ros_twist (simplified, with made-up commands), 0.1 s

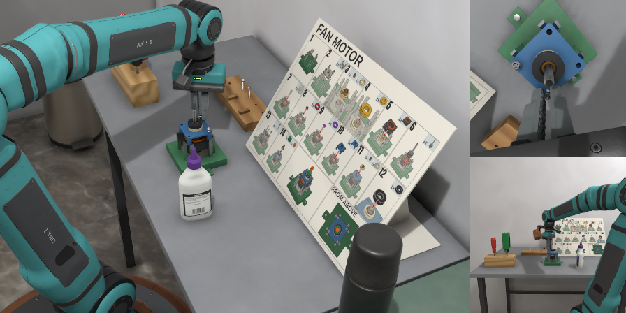R 428 94 102, 0 0 -100, -70 72 0, 8. Camera -248 -828 889, 50 60 -62, 77 -64 0

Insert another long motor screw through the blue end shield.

twist: {linear: {x: 0.000, y: 0.000, z: -0.007}, angular: {x: 0.00, y: 0.00, z: 0.00}}
gripper: {position: 0.000}
